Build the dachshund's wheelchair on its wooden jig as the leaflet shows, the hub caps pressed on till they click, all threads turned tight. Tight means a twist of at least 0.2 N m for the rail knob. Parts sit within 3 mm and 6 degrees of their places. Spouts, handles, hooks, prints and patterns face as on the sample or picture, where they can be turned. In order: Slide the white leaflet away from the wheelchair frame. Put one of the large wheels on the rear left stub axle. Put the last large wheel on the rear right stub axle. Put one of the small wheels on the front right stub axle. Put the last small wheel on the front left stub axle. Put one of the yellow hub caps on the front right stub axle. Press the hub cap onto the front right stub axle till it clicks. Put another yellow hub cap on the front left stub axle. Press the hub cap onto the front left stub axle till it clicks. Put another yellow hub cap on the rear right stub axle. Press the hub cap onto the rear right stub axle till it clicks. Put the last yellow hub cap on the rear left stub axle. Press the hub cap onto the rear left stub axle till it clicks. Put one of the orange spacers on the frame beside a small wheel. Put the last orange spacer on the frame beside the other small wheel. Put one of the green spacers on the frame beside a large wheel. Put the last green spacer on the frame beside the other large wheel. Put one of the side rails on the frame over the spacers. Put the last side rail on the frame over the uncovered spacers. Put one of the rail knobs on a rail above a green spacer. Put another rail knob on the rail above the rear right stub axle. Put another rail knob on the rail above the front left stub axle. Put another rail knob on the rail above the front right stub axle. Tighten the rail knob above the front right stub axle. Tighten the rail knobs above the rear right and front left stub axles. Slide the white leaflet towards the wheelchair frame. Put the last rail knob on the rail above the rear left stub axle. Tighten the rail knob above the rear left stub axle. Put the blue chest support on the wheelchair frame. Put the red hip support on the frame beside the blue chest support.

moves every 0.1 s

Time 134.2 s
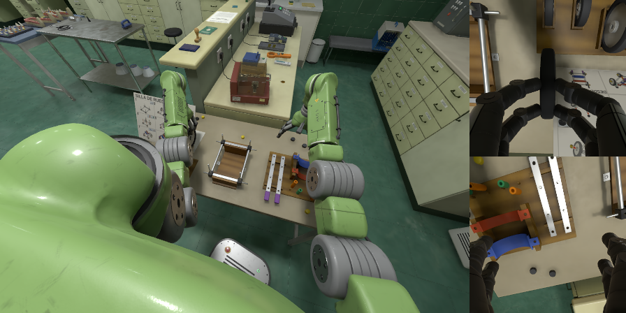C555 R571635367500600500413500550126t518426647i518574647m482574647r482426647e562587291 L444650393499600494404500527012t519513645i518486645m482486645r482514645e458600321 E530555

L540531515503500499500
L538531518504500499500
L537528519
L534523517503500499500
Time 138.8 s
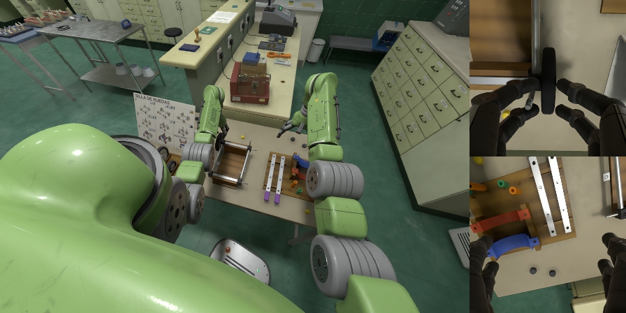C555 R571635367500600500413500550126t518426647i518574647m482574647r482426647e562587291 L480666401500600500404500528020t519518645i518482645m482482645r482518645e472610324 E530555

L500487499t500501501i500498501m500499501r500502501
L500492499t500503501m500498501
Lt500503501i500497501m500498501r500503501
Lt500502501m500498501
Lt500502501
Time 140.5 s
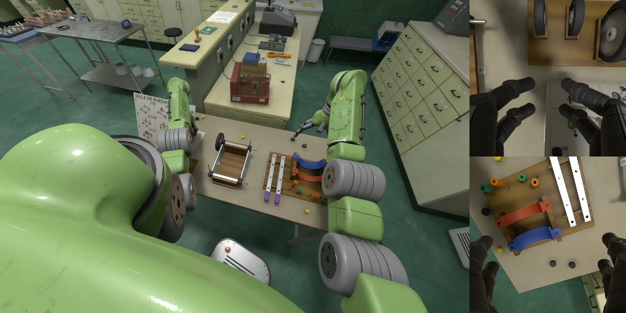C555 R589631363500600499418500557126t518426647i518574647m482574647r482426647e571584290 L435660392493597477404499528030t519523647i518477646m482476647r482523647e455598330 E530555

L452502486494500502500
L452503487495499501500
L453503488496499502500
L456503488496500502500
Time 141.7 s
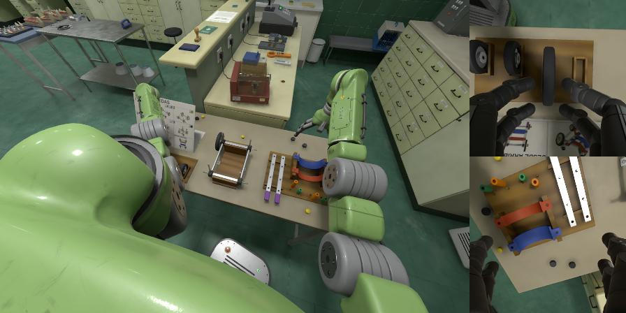C555 R589630363500600499418500557126t518426647i518574647m482574647r482426647e571583290 L401663383491594467404500527030t519523647i518477646m482476647r482523647e438593333 E530555

hold
R500499497
R500498496
hold
hold
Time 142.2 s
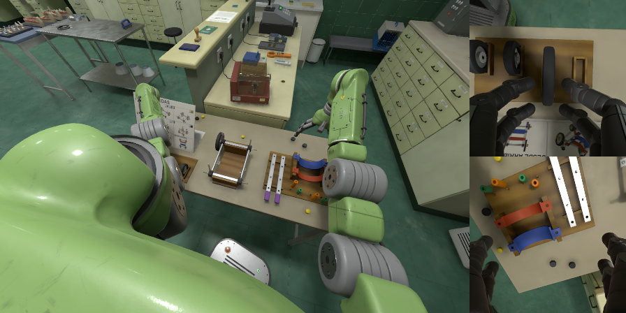C555 R589630363500600499418500557126t518426647i518574647m482574647r482426647e571583289 L401663383491594467404500527030t519523647i518477646m482476647r482523647e438593333 E530555

hold
L499509494
L498517491
L498517491
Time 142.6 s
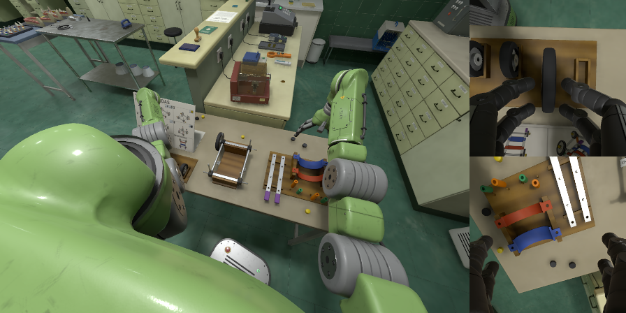C555 R589630363500600499418500557126t518426647i518574647m482574647r482426647e571583289 L400668381491594467404500527030t519523647i518477646m482476647r482523647e437596332 E530555

L499511494
L500506495
hold
hold
Lt500497500i500502500m500503500r500497500
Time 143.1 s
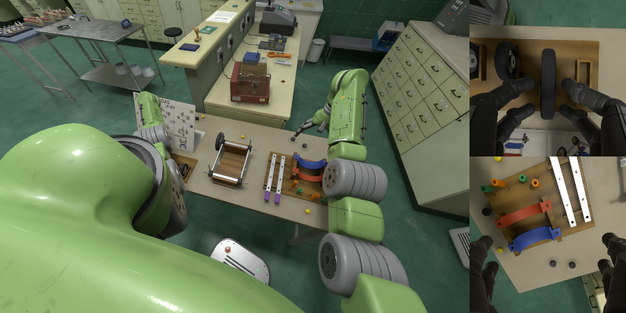C555 R589630363500600499418500557126t518426647i518574647m482574647r482426647e571583289 L400671380491594467404500527030t519523647i518477646m482476647r482523647e437599331 E530555

Lt500491500i500508500m500508500r500491500
Lt500492500i500511500m500511500r500494500
Lt500494500i500505500m500505500r500494500
Lt500498500i500505500m500505500r500495500
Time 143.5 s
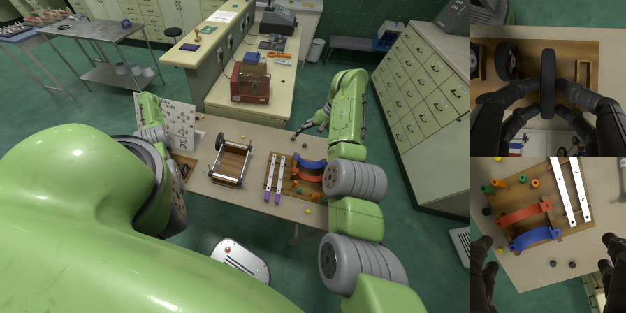C555 R589630363500600499418500557126t518426647i518574647m482574647r482426647e571583289 L400671380491594467404500527017t519516647i518484647m482484647r482517647e437599331 E530555

Lt500486494i500517493m500517493r500481492
Lt500475487i500534481m500534481r500465480
Lt500470483i500539474m500540474r500460473
Lt500473485i500537477m500537477r500464477
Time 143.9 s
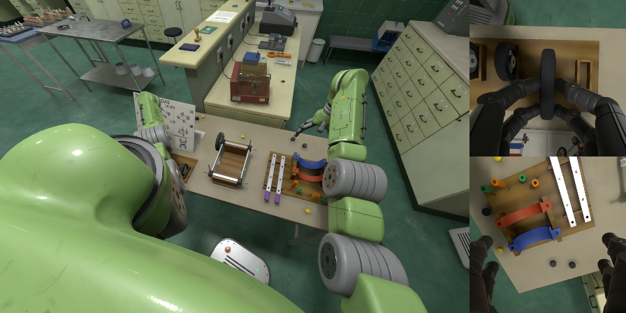C555 R589630363500600499418500557126t518426647i518574647m482574647r482426647e571583289 L400671380491594467404500527012t519514646i518485646m482485646r482514646e438599331 E530555

Lt500474486i500536478r500464478
Lt500474485i500537477m500537477
Lt500473485m500538476r500463477
hold
Lt500473484i500539475m500539475r500462476
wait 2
Lt500472484i500540474m500539474r500461475
Li500540473m500540473r500461474
L501497497
hold
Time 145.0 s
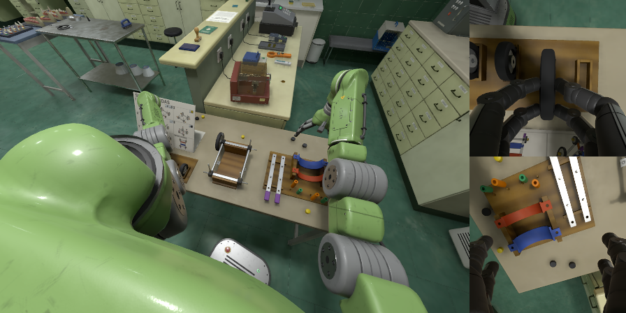C555 R589630363500600499418500557126t518426647i518574647m482574647r482426647e571583289 L400671380491594467404500527012t519513646i518485646m482486646r482514646e438599331 E530555

hold
hold
L501489498
L502479498
L506474500
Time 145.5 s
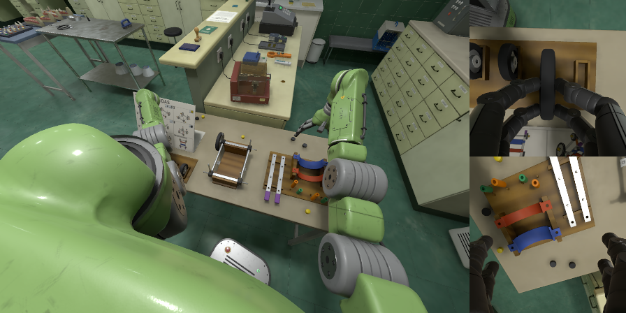C555 R589630363500600499418500557126t518426647i518574647m482574647r482426647e571583289 L400667380491594467404500527012t519513646i518485646m482486646r482514646e438597330 E530555

L513472502501500499500
L527472504504500497500
L541474506508500495500
L548476506511500492500
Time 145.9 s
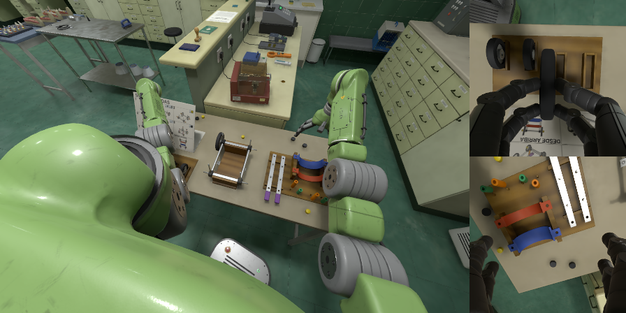C555 R589630363500600499418500557126t518426647i518574647m482574647r482426647e571583289 L411655383494596474404502528012t519513646i518485646m482486646r482514646e444595327 E530555

L551478504512500490500
R500499497 L552480502512500491500
L552482501512500492500
L553483500511500492500
